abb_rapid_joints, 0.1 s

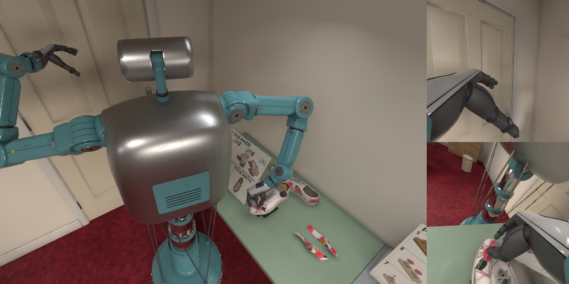R joints 5 85 -121 112 71 34 -52, -106 -341 121, -19 3 -98, 49 87 -7, 12, tips 15 28 124, 15 66 125, 7 44 74. L joints 38 65 16 123 95 -68 50, 397 275 689, 28 -76 -59, -91 -2 -41, 96, tips 15 12 123, 21 -106 124, 4 -106 125. Torso joints 477. Base. Camera -606 71 1038, 71 -27 -65, -34 -94 2
T_ROB_R: MoveAbsJ [5.0,85.4,-121.1,111.7,70.7,34.2,-51.7], vmax, fine, tool0;
T_ROB_R: g_MoveTo 12.0;
T_ROB_R: Set_thumb [15.3,27.7,124.0];
T_ROB_R: Set_index [15.5,65.9,125.5];
T_ROB_R: Set_middle [6.6,43.6,73.6];
T_ROB_L: MoveAbsJ [37.6,65.3,15.6,123.0,95.4,-68.5,50.3], vmax, fine, tool0;
T_ROB_L: g_MoveTo 96.0;
T_ROB_L: Set_thumb [15.1,11.9,123.1];
T_ROB_L: Set_index [21.2,-105.6,124.3];
T_ROB_L: Set_middle [4.1,-106.1,125.3];
Set_torso [476.7];
Set_base [0.0,0.0,0.0];

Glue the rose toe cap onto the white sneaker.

T_ROB_R: MoveAbsJ [5.0,85.4,-121.1,111.8,70.9,34.1,-51.9], vmax, fine, tool0;
T_ROB_R: g_MoveTo 6.0;
T_ROB_R: Set_thumb [15.3,31.4,124.0];
T_ROB_R: Set_index [15.5,61.3,125.4];
T_ROB_R: Set_middle [6.6,43.7,73.4];
Set_base [-0.1,0.0,0.0];
